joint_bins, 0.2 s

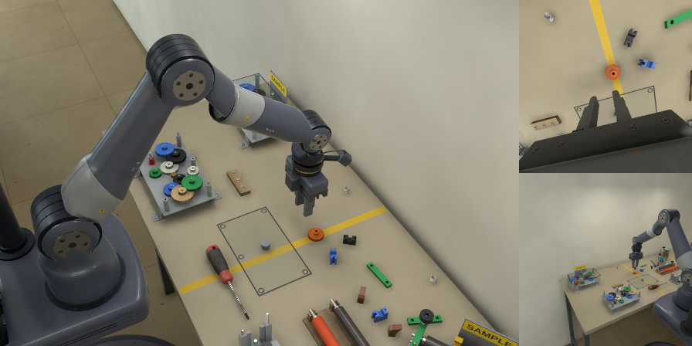R joints 2 48 78 0 55 -3, 564 -18 912, -1 0 -100, 1 -100 0, 28. Torso joints 534. Base. Camera 78 -800 1907, 31 65 -70, 90 -44 -1

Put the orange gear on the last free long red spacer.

135 143 114 128 126 121 65 128 128 128 128
